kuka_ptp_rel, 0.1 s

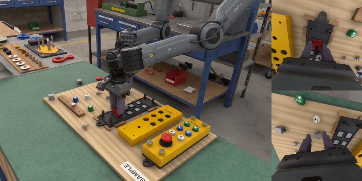R joints 9 -6 -17 87 -35 -97 26, 444 -56 70, 2 -1 -100, -45 89 -2, 40. L joints 41 -2 -24 43 -62 -74 -93, 562 73 58, 0 0 -100, 10 -99 0, 35. Torso joints 600. Base. Camera 986 750 565, -53 -71 -47, -81 58 5

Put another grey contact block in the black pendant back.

R: PTP_REL {A1 0.07, A2 -0.12, A3 0.26, A4 -0.56, A5 -0.19, A6 0.43, A7 -0.61}
L: GRIP(24.8)
